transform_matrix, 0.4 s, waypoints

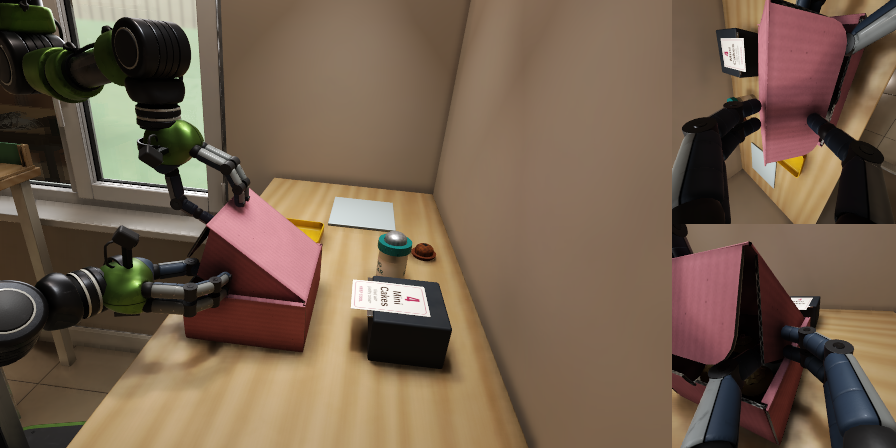R 447 -145 103, 99 13 -8, 13 -99 0, 0, tips 0 -12 145, 12 5 145, -12 5 143. L 443 -38 173, 62 -16 -77, -75 19 -64, 51, tips 0 35 146, 12 -33 147, -12 -33 146. Base. Camera 511 -622 418, 17 89 -42, 98 -15 8
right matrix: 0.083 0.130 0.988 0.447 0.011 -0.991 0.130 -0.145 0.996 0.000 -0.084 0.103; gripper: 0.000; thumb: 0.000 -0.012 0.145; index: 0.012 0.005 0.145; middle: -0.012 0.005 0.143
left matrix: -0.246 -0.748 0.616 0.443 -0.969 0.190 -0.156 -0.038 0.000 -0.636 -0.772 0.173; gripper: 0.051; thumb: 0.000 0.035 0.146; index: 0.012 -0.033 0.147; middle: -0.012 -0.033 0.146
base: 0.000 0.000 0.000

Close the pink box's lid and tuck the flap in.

right matrix: 0.085 0.131 0.988 0.447 0.011 -0.991 0.131 -0.145 0.996 0.000 -0.085 0.102; thumb: 0.000 -0.006 0.143; index: 0.012 0.000 0.143; middle: -0.012 0.003 0.142
left matrix: -0.246 -0.704 0.667 0.458 -0.969 0.178 -0.170 -0.042 0.001 -0.688 -0.726 0.163; gripper: 0.026; thumb: 0.000 0.021 0.142; index: 0.012 -0.023 0.145; middle: -0.012 -0.023 0.145
